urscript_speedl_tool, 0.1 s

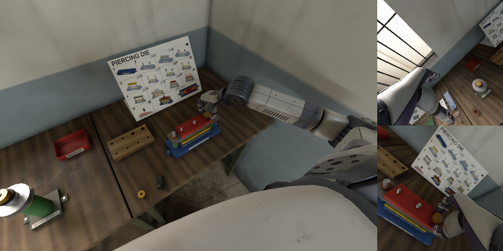R 78 525 455, -1 100 2, -60 -2 80, 32, tips 14 23 125, 24 70 126, 6 70 125, -10 40 62, -21 39 56. L -595 135 -3, 0 100 0, 41 0 -91, 96, tips 15 12 123, 21 -106 124, 4 -106 125, -13 -107 122, -28 -104 102. Base. Head -24 53. Camera 1515, 0 80 60, 100 0 0

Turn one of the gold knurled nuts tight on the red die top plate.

speedl(in_tool([0.000, 0.000, 0.000, -0.03, -0.03, -1.63]), a=5) # right
rq_move(171) # right
set_thumb([0.000, 0.000, 0.000]) # right
set_index([0.000, 0.000, 0.000]) # right
set_middle([0.000, 0.000, 0.000]) # right
set_ring([0.001, -0.003, 0.015]) # right
set_little([-0.004, -0.003, 0.015]) # right
speedl(in_tool([0.000, 0.000, 0.000, 0.00, 0.00, 0.00]), a=5) # left
rq_move(0) # left
set_thumb([0.000, 0.000, 0.000]) # left
set_index([0.000, 0.000, 0.000]) # left
set_middle([0.000, 0.000, 0.000]) # left
set_ring([0.000, 0.000, 0.000]) # left
set_little([0.000, 0.000, 0.000]) # left
set_base([0.000, 0.000, 0.00])
set_head([0.00, 0.00])
